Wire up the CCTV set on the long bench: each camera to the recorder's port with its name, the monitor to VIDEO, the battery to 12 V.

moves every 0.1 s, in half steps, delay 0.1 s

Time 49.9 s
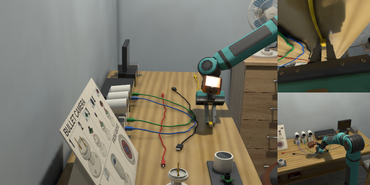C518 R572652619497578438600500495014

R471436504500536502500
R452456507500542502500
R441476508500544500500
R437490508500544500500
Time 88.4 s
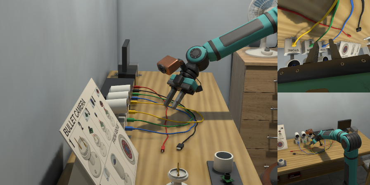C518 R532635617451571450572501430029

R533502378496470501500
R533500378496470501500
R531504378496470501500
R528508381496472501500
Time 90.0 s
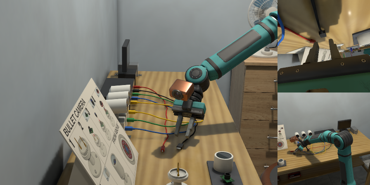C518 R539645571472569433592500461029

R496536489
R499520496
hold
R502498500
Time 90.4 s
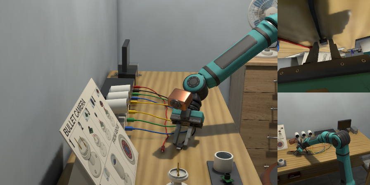C518 R537652569472568433592500461029

R504498501500500500471
hold
R502496500
hold
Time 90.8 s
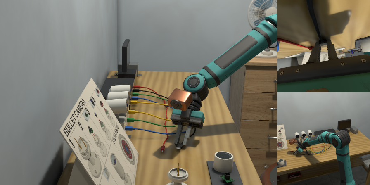C518 R538652569472568433592500461019

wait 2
R517476516500498500500
R538456532500494502500
R573448543500490502500
R599458545500488500500
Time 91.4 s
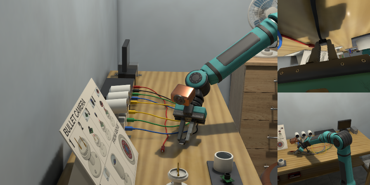C518 R542647572473568432593500463019

R618476540500488498500
R625486538500490498500
R623494549
R614494564
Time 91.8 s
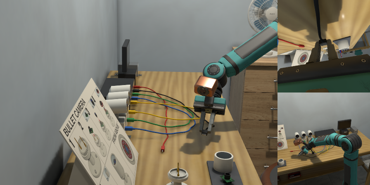C518 R563643580477568430595500469019

R595494585500506500500
R577492601500512500500
R561492614500516500500
R547492622502520498500
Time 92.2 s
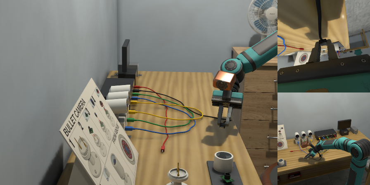C518 R580642596474568431594500465019

R533494627502522498500
R525494629502524500500
R520494633502526500500
R518492632502526500500
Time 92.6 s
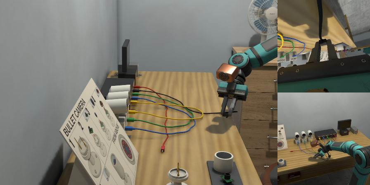C518 R586641620465567435588500452019

R514492631502528500500
R510492633502528500500
R503492635502530498500
R497492636502532498500
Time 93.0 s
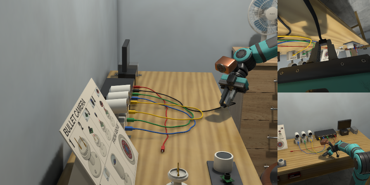C518 R589640644454567442578500438019

R491490637502534498500
R485490636502536500500
R477490636502538500500
R470490637502538500500
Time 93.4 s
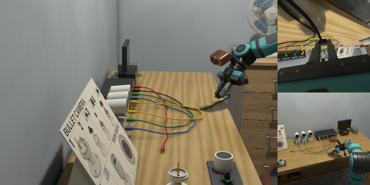C518 R587638670443568453563499423019

R464488636502540500500
R459488634502540500500
R453488633502540500500
R449490630502538500500
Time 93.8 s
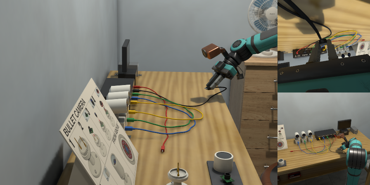C518 R581636694434568468543499409019

R442490627502536500500
R435492621502534500500
R424494615502532500500
R415496609502528500500
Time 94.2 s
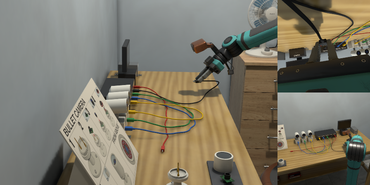C518 R570635717429568484521499402019

R406498601502524500500
R401500594502520500500
R395502583502518502500
R391502576502514502500
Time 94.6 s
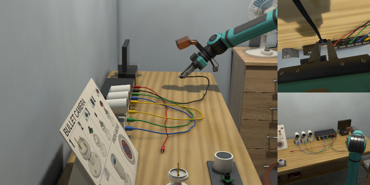C518 R553636736428569494507499400019

R387504573502512502500
R385506573502512500500
R386514567500512500500
R390522557500510502500
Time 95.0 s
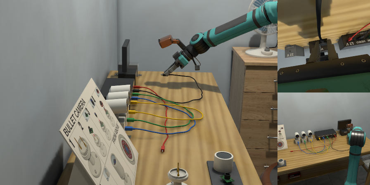C518 R532637750427569501499500400019

R407534538502506502500
R430536523502504502500
R462524509
R485510503
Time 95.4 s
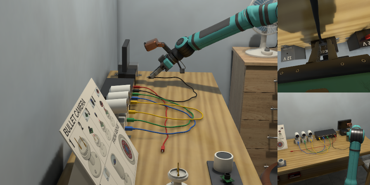C518 R515643757427568503495500400019

hold
hold
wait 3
R483498505
R463498511
